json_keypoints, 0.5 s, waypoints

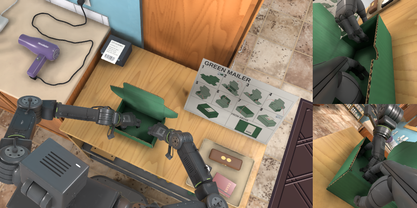R 438 -114 829, 10 14 -98, 12 98 16, 23, tips 13 21 104, 20 57 105, 5 57 105, -8 33 53, -18 33 50. L 436 11 795, 1 0 -100, -60 80 0, 47, tips 13 -10 104, 20 -69 105, 5 -69 105, -8 -34 55, -18 -33 50. Base. Camera 86 -252 2230, 33 13 -94, 41 -91 2
{"right": {"points": [425.8, -131.4, 947.0, 435.7, -135.3, 825.5, 441.0, -93.0, 832.3], "thumb": [13.1, 20.9, 104.2], "index": [20.2, 56.7, 105.1], "middle": [4.9, 56.5, 105.1], "ring": [-8.1, 33.3, 53.0], "little": [-18.1, 33.1, 49.9]}, "left": {"points": [434.8, 10.9, 914.7, 415.8, 37.6, 794.5, 455.6, -15.7, 794.8], "thumb": [12.5, -9.6, 104.3], "index": [19.9, -68.8, 105.2], "middle": [5.3, -68.6, 105.1], "ring": [-8.2, -33.8, 55.5], "little": [-17.7, -33.2, 49.7]}, "base": [0.0, 0.0, 0.000]}

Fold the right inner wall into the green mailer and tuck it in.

{"right": {"points": [428.2, -135.2, 955.3, 436.9, -136.1, 834.3, 439.5, -101.1, 839.4], "thumb": [12.8, 20.1, 104.3], "index": [20.2, 48.1, 105.2], "middle": [4.9, 47.1, 105.2], "ring": [-8.2, 33.1, 56.2], "little": [-17.3, 33.2, 49.1]}, "left": {"points": [435.0, 12.3, 903.0, 414.3, 40.0, 783.2, 454.7, -14.1, 782.8], "thumb": [14.6, -10.7, 105.1], "index": [19.9, -67.9, 105.2], "middle": [4.7, -72.4, 107.1], "ring": [-8.2, -33.9, 55.8], "little": [-17.5, -33.2, 49.8]}, "base": [0.3, -0.4, 0.000]}
